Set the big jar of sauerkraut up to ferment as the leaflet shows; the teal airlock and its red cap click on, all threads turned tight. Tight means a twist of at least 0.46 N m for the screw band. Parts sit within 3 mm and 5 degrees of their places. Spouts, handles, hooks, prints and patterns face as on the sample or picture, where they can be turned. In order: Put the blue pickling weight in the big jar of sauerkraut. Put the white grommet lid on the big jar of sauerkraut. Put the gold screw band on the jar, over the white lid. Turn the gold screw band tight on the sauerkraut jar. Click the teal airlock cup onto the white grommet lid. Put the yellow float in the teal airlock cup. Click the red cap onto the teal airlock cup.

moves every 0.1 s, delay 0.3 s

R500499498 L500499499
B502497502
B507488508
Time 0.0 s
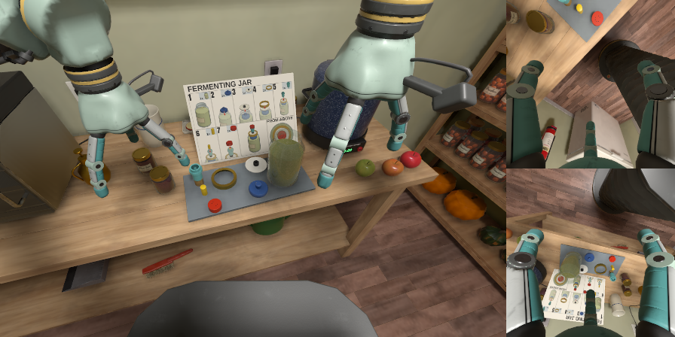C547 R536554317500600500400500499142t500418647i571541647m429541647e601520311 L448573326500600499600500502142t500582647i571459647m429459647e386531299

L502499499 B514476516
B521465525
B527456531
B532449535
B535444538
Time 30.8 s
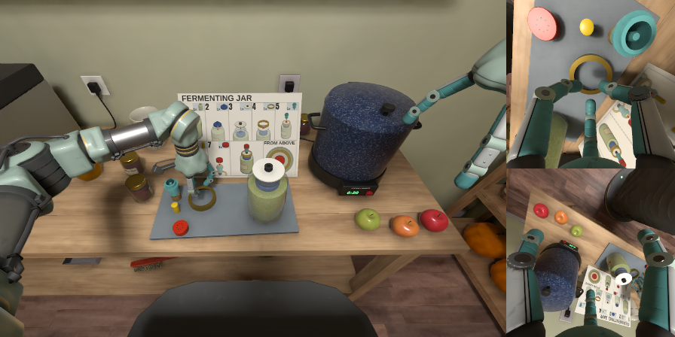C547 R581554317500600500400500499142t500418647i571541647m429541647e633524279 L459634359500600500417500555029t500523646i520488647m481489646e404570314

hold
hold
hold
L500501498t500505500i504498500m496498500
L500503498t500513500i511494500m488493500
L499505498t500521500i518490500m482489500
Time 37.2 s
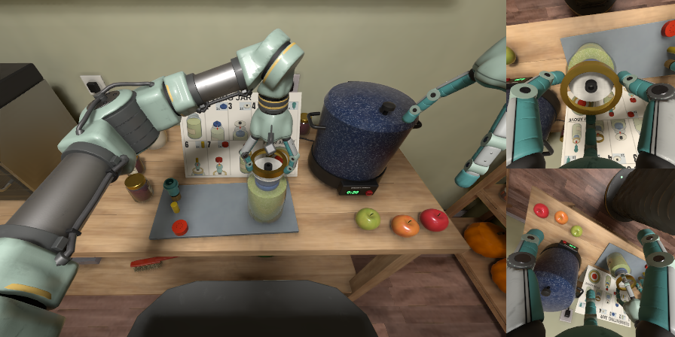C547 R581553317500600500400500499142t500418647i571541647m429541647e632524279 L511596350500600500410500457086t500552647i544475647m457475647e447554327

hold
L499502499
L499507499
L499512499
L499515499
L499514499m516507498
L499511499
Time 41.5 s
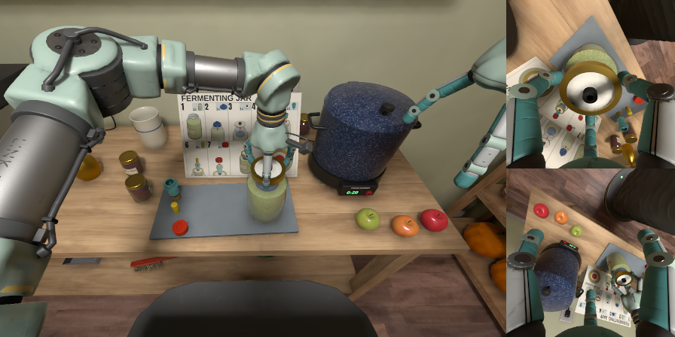C547 R581554317500600500400500499142t500418647i571541647m429541647e632524279 L511603350500600500483500401087t500552647i545474647m457474646e446532325

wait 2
Lt500497500i493504500m507504500
Lt500499500i497502500m502501500
Lt500501500i501500500m499500500
Lt500502500i502499500m498499500
Lt500503500i503498500m497498500
Lt500504500i504498500m496498500
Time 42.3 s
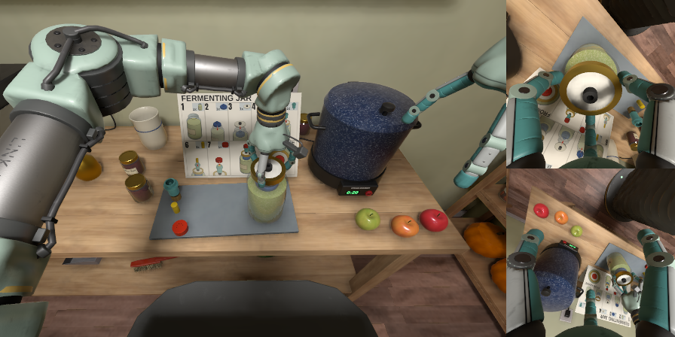C547 R581554317500600500400500499142t500418647i571541647m429541647e632524279 L511603350500600500470500405088t500553647i545474647m456474646e446531325

Li503498500m496497500
Lm497498500
L499499498500498500500
L499499498500487500500
L499499498500472500500e502507502
L499498498500453500500
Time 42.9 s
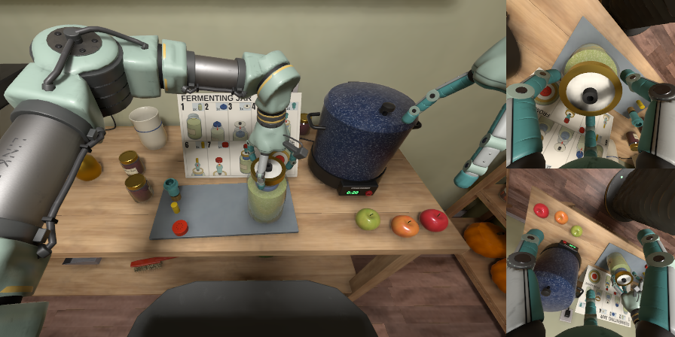C547 R581554317500600500400500499142t500418647i571541647m429541647e632524279 L511604350500600500470500405099t500557647i550471647m451471646e446531324

L499498498500438500500
L499499498500429500500
L499499498500424500500
L499498498500422500500
L499498498500422500500
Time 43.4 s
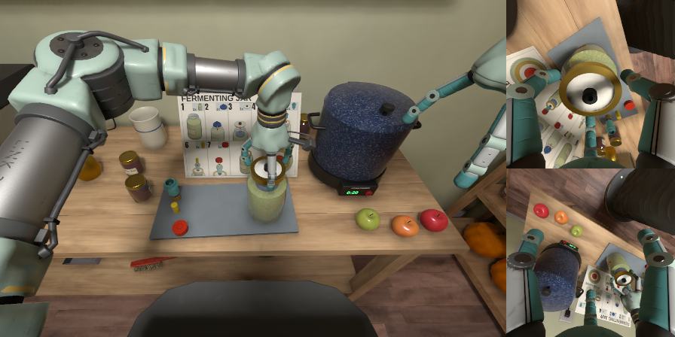C547 R581554317500600500400500499142t500418647i571541647m429541647e632524279 L511604350500600500517500401099t500557647i550471647m451471646e446533325

L499498499501422500500e498513502
L499499498501422500500
L499499499501421500500
L499498498500421499500
L499498498500421499500
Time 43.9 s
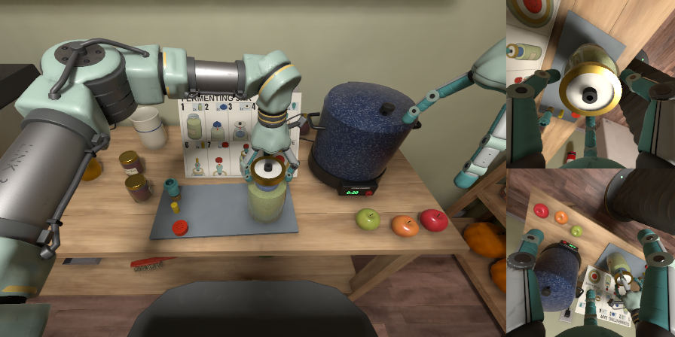C547 R581554317500600500400500499142t500418647i571541647m429541647e632524279 L511604350500600500592500461099t500557647i550471647m451471646e445536325

L499498499500422499500
L499499499500422500500
L499499499500422500500
L499498499500422500500e502516502
L499498498500422500500
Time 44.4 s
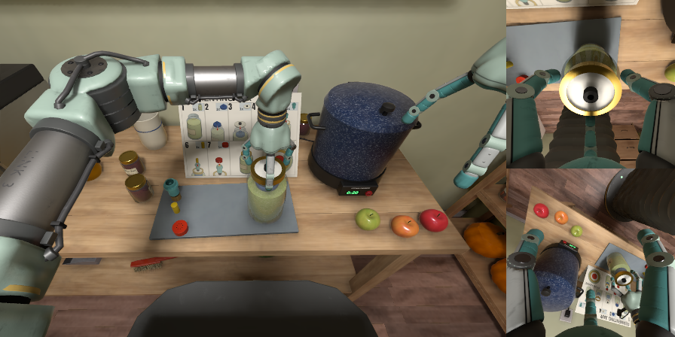C547 R581554317500600500400500499142t500418647i571541647m429541647e632524279 L511604349500600500581500558099t500557647i550471647m451471646e445540326

L498499498500421500500
L498499498500421500500
L498499499500421500500
L499498499500422500500
L499498499500422500500
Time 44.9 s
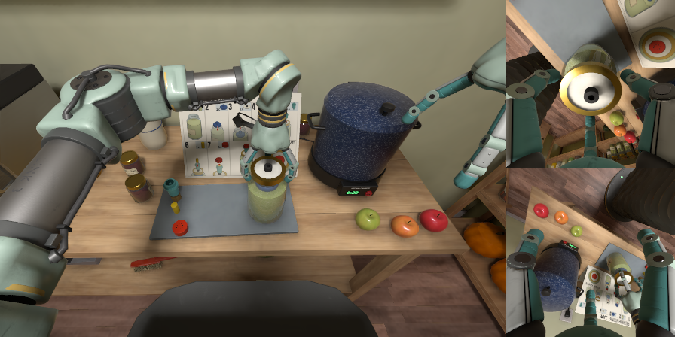C547 R581554317500600500400500499142t500418647i571541647m429541647e632524279 L511604349500600500493500600099t500557647i550471647m451471646e444546327

L499498498500423500500e504520501
L499499498501431500500
L499499498501442500500
L499499498500461500500
L499498499500478500500
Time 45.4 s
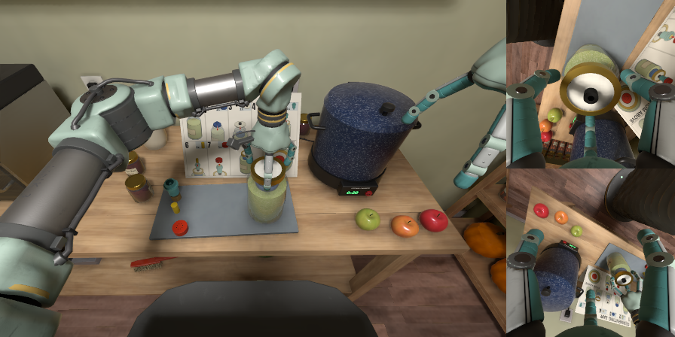C547 R581554317500600500400500499142t500418647i571541647m429541647e632524279 L511603350500600500412500547099t500557647i550471647m451471646e445551327

hold
hold
hold
hold
Lt500495500i497502500m504503500
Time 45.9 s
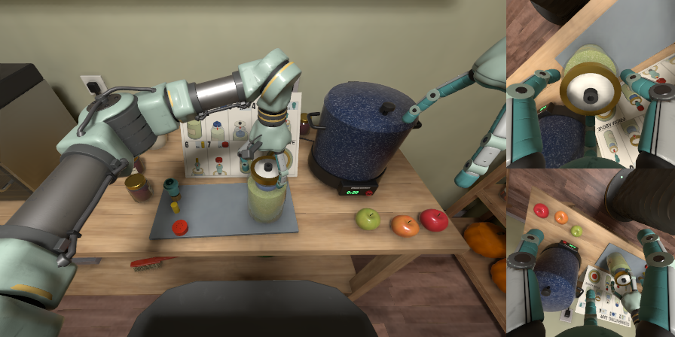C547 R581554317500600500400500499142t500418647i571541647m429541647e632524279 L511603350500600500400500506099t500557647i550471647m451471646e445555327

Lt500494500i496503500m505503500
hold
Li496502500m505503500
Lt500504500i496502500m500501500
Li496502500
Lt500500499i498501500m503502500
Lt500494500i494504500m508504500
Lt500491500i491505500m511506500
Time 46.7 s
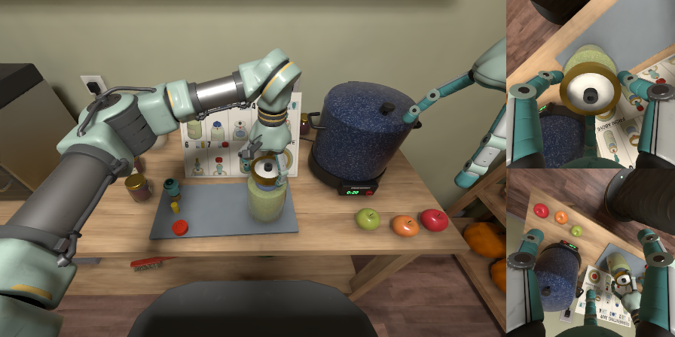C547 R581554317500600500400500499142t500418647i571541647m429541647e632524279 L511603350499600500400499506090t500554647i545474647m454474646e445555327

Li491505499
Lt500495500
hold
L498499498500502499500
L498499498500513500500
L498499499500527500500
L499499499500546500500
L499500499500561500500
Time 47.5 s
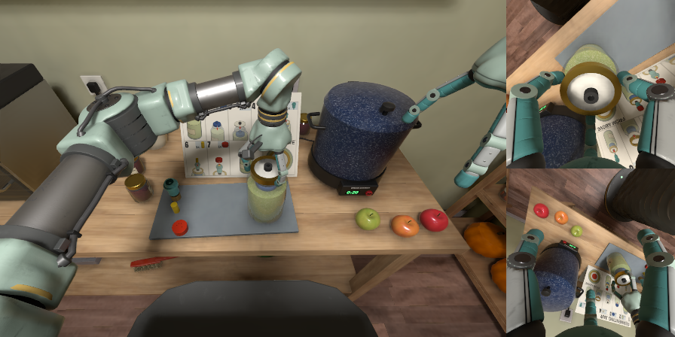C547 R580554317500600500400500499142t500418647i571541647m429541647e632524279 L511603350500600500400500506087t500552647i544475647m455474647e445555327

L499500499500571500500
L499500499500575500500
L499500499500577500500
L499500499500577500500e500486499
L499500499500577500500
